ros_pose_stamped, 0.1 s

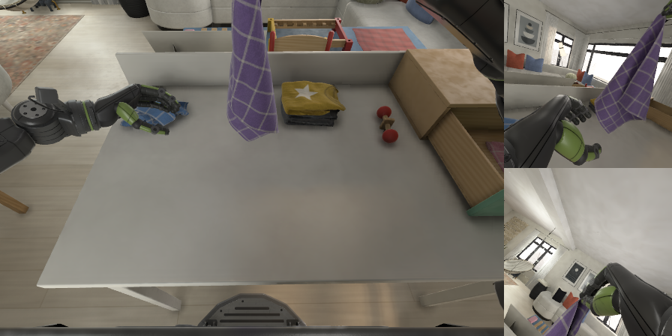R 512 -2 1333, 78 33 -53, 48 21 85, 0, tips 14 44 124, 22 49 125, 6 50 125, -13 47 122, -28 49 109. L 494 185 1019, -8 -86 -50, -93 25 -27, 50, tips 15 -14 124, 21 -79 125, 4 -79 126, -12 -80 122, -28 -82 109. Base. Head 0 54. Camera 96 2 1377, 59 0 -81, 0 -100 0
right_pose: {position: {x: 0.5116, y: -0.0018, z: 1.3327}, orientation: {x: 0.481, y: 0.729, z: 0.406, w: 0.268}}
right_gripper: {position: 0.0000}
right_thumb: {thumb_x: 0.0144, thumb_y: 0.0435, thumb_z: 0.1239}
right_index: {index_x: 0.0218, index_y: 0.0488, index_z: 0.1252}
right_middle: {middle_x: 0.0062, middle_y: 0.0500, middle_z: 0.1250}
right_ring: {ring_x: -0.0127, ring_y: 0.0471, ring_z: 0.1217}
right_little: {little_x: -0.0280, little_y: 0.0493, little_z: 0.1095}
left_pose: {position: {x: 0.4937, y: 0.1854, z: 1.0191}, orientation: {x: 0.473, y: -0.726, z: 0.391, w: 0.311}}
left_gripper: {position: 0.0497}
left_thumb: {thumb_x: 0.0149, thumb_y: -0.0142, thumb_z: 0.1242}
left_index: {index_x: 0.0209, index_y: -0.0789, index_z: 0.1253}
left_middle: {middle_x: 0.0042, middle_y: -0.0789, middle_z: 0.1256}
left_ring: {ring_x: -0.0125, ring_y: -0.0799, ring_z: 0.1216}
left_little: {little_x: -0.0278, little_y: -0.0820, little_z: 0.1091}
base: {forward: 0.0000, left: 0.0000, turn_left: 0.000}
head: {pan: 0.000, tilt: 0.941}

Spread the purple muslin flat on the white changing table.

right_pose: {position: {x: 0.5114, y: -0.0018, z: 1.3329}, orientation: {x: 0.480, y: 0.729, z: 0.406, w: 0.269}}
right_thumb: {thumb_x: 0.0213, thumb_y: 0.0846, thumb_z: 0.0972}
right_index: {index_x: 0.0174, index_y: 0.0232, index_z: 0.1106}
right_middle: {middle_x: 0.0047, middle_y: 0.0372, middle_z: 0.1178}
right_ring: {ring_x: -0.0127, ring_y: 0.0472, ring_z: 0.1218}
right_little: {little_x: -0.0279, little_y: 0.0493, little_z: 0.1095}
left_pose: {position: {x: 0.4954, y: 0.1812, z: 1.0178}, orientation: {x: 0.481, y: -0.675, z: 0.421, w: 0.369}}
left_gripper: {position: 0.0496}
left_thumb: {thumb_x: 0.0150, thumb_y: -0.0139, thumb_z: 0.1242}
left_index: {index_x: 0.0209, index_y: -0.0790, index_z: 0.1253}
left_middle: {middle_x: 0.0042, middle_y: -0.0790, middle_z: 0.1256}
left_ring: {ring_x: -0.0124, ring_y: -0.0802, ring_z: 0.1216}
left_little: {little_x: -0.0277, little_y: -0.0812, little_z: 0.1090}
base: {forward: -0.0001, left: -0.0001, turn_left: 0.000}
